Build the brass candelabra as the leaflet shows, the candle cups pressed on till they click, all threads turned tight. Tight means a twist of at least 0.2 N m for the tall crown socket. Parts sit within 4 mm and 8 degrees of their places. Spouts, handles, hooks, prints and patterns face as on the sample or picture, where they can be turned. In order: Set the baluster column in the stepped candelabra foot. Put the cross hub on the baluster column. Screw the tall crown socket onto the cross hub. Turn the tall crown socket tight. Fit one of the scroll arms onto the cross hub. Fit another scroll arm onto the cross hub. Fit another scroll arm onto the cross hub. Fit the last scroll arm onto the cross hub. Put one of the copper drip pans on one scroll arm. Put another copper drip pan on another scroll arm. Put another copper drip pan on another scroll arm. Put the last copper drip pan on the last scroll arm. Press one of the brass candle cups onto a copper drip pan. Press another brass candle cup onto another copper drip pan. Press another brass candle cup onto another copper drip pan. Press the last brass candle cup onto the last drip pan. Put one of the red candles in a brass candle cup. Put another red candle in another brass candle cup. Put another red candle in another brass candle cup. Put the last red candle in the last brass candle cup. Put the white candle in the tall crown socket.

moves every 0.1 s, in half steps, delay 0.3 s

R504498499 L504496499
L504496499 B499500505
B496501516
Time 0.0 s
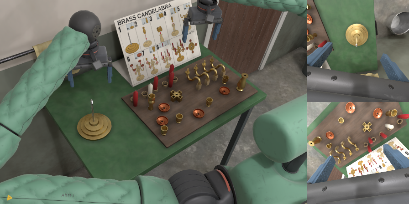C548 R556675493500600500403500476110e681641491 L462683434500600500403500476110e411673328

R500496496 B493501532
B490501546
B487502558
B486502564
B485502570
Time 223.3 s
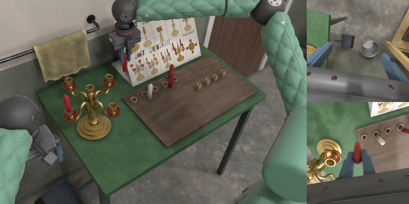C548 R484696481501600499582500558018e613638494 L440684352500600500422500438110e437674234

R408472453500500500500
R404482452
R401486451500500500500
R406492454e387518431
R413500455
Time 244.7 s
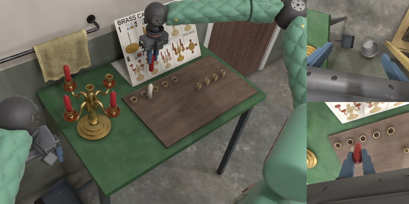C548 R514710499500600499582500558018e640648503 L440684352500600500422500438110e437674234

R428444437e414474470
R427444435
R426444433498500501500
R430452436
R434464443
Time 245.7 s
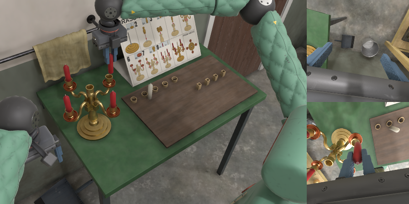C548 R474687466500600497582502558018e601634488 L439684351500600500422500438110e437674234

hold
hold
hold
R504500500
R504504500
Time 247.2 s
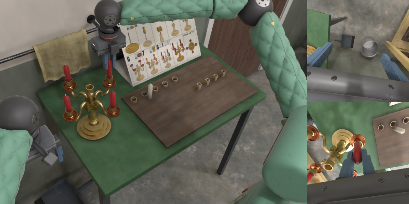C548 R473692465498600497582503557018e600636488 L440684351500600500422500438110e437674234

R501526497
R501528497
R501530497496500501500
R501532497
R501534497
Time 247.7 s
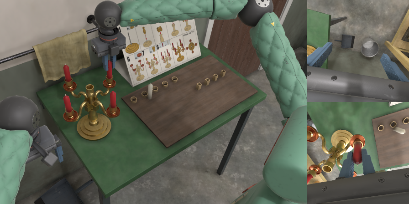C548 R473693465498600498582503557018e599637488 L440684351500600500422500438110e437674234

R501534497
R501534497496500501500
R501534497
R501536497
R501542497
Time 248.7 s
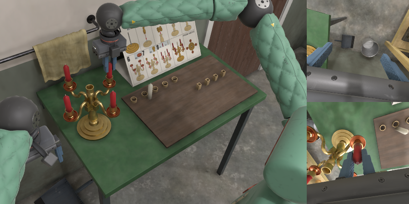C548 R474696465497600496582505557018e600639490 L440684351500600500422500438110e437674234

hold
R503502501500500500510
R503502501500500500505
R503500501500500500513
hold
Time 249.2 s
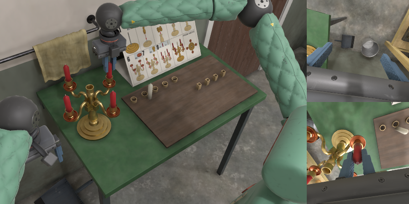C548 R473696465497600496582505557018e600639490 L440684351500600500422500438110e437674234

hold
hold
R504494499
R504476500
R504452500
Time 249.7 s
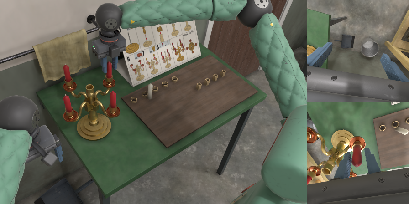C548 R473696466497600496582505557031e600639490 L440684351500600500422500438110e437674234

R510426503
R517418506502500499506
R535442515
R554480525e536496510
R568522535502500499500
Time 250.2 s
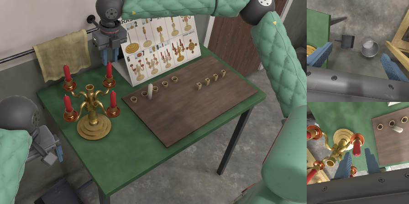C548 R474685466497600496582505557031e601635488 L440684351500600500422500438110e437674234

R570554534
R567574533
R562578530501500497500
R562580528
R564580528502500499500e542536527
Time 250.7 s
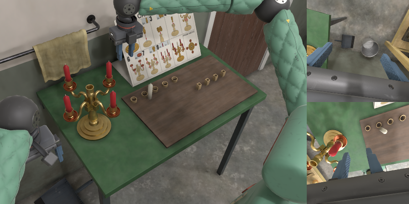C548 R489688474498600498582503557037e615634492 L440684352500600500422500438110e437674234

R566580529502500499500
R562576528504500499500
R557580526
R547578523 L502498499
R533568515
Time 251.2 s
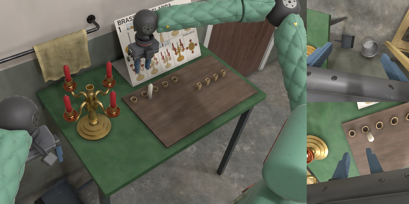C548 R505710482499600499582501557037e630644500 L440684351500600500422500438110e437674234

R517546506e496520508
R509526501
hold
hold
hold
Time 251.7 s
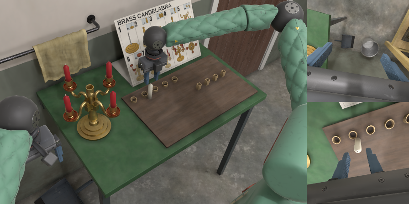C548 R514727486500600500582500557037e638652505 L440684352500600500422500438110e437674234

hold
R502512499499500498500
R501528497
R501536497
R502536499
R502534499
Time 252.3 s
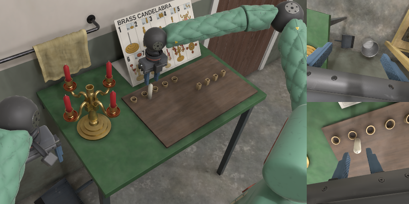C548 R514729486500600500582500557037e638653505 L440684351500600500422500438110e437674234

R502532499
R502518499
hold
hold
R504496499500500500471
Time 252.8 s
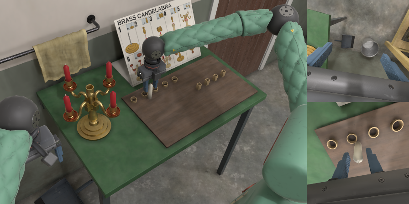C548 R514739486500600500582500557037e636657506 L440684351500600500422500438110e437674234

hold
hold
hold
hold
hold
hold
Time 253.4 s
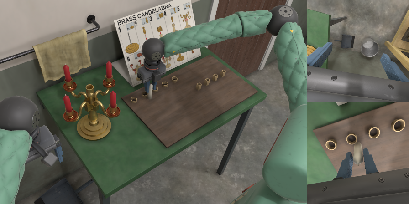C548 R514740485501600500582500557019e636658506 L440684351500600500422500438110e437674234

hold
R503474501
R500448500
R492424490e484468487
R480412482e474460482
R466406472e461460480
R458412467e447464479
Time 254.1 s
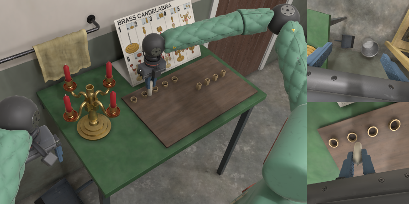C548 R514734486501600500582500557018e637656506 L440684352500600500422500438110e437674234

R454416462
R451414460
R451414460
R454414462
R451414460
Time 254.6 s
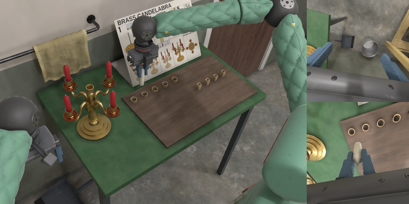C548 R503709477501600500582499557018e628644500 L439684351500600500422500438110e437674234

R451414460e437462463
R451414460
R451416460
R447428456
R439442450
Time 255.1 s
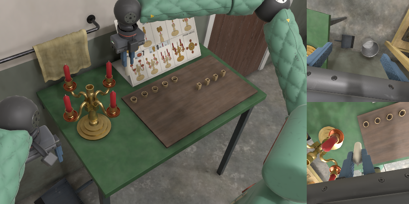C548 R490689468501600500582499557018e615634492 L440684351500600500422500438110e437674234

R431472445
R425498440
R425520442e409510457
R434530448501500502500
R459534464
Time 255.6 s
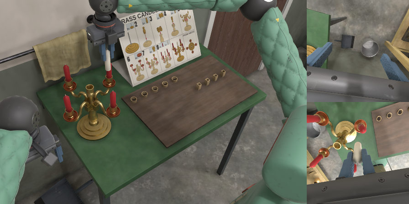C548 R474673455501600500582499557018e597626481 L440684351500600500422500438110e437674234

R480534482
R496522495
R502506499
hold
hold
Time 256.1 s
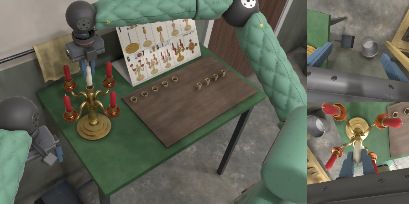C548 R458682443501600500582499557018e582629474 L440684351500600500422500438110e437674235

hold
hold
R504502499
R504506499
R504508499
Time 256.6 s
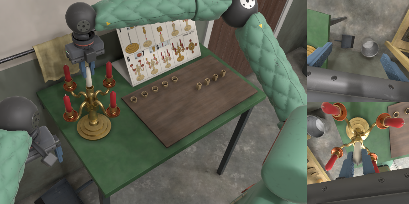C548 R458682443500600500582500557018e582629474 L440684351500600500422500438110e437674234

R504508499
R504508499
R504508499
R504508500
R503514501
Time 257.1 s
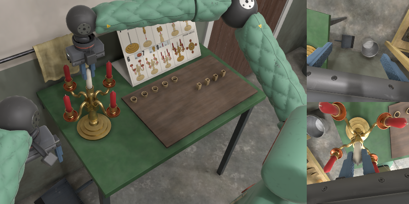C548 R458685443500600500582500557018e582630474 L440684351500600500422500438110e437674234

R503518501
R503520501
R503522501
R503524501
R503526501
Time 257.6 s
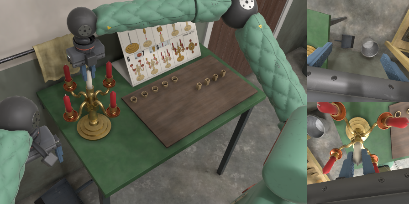C548 R458686443500600500582500557018e582631475 L440684351500600500422500438110e437674234

R503528501
R503528501
R503526501
R502528499
R502534499
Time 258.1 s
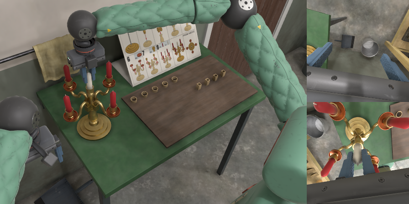C548 R458689443500600500582500557018e581632475 L440684351500600500422500438110e437674234

R502538499
R502498499500500500500
hold
hold
hold
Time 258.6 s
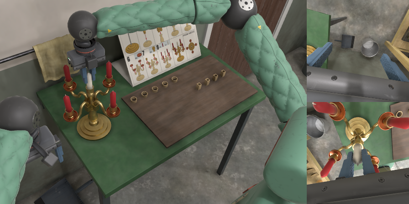C548 R459689443500600500582500557018e581632476 L440684351500600500422500438110e437674235

hold
hold
R502498499501500502510
R502498499500500500505
hold
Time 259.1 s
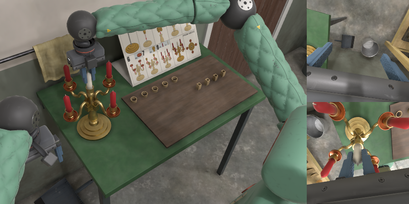C548 R458689443501600500582500557018e581632475 L440684351500600500422500438110e437674234

hold
R504496500501500502508
hold
hold
hold
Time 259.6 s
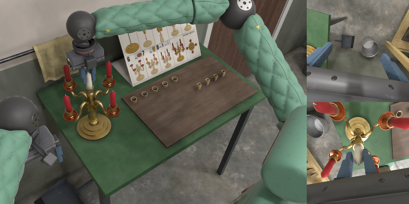C548 R458689443501600500582499557023e581632475 L439684351500600500422500438110e437674234

R502492499
R502470499
R504444500500500500504
R512416504
R522404509500500500520
R550420526
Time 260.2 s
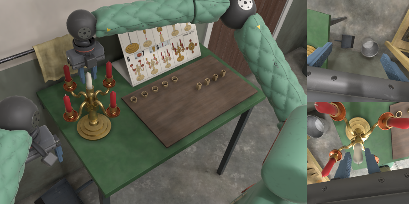C548 R458687443500600500582500557031e581631475 L439684351500600500422500438110e437674234

R578442544500500500522
R597466554e577490535
R599476555500500500522
R599480553
R593482551500500500512
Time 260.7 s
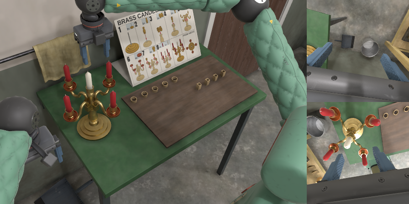C548 R468667448500600500582500557076e592624476 L440684351500600500422500438110e437674235

R577484542
R560488531
R533492515
hold
hold
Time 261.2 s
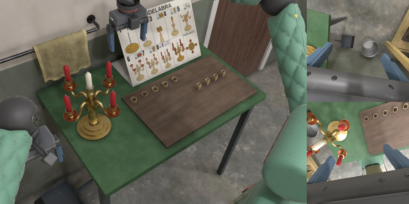C548 R492662462500600500582500557110e616624486 L440684351500600500422500438110e437674234

hold
hold
hold
hold
hold
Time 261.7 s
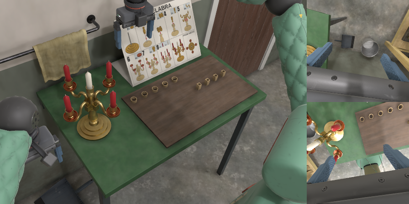C548 R495661464500600500582500557110e619624487 L439684351500600500422500438110e437674234

hold
hold
hold
hold
hold
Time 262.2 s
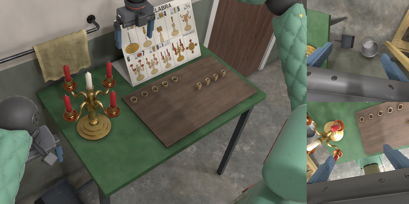C548 R496661464500600500582500557110e620624487 L440684351500600500422500438110e437674234

hold
hold
hold
hold
hold
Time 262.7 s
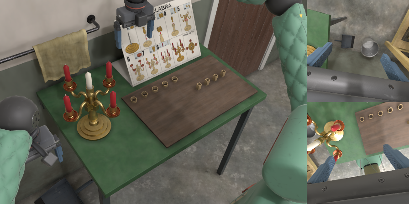C548 R496661464500600500582500557110e620624487 L440684351500600500422500438110e437674234

done
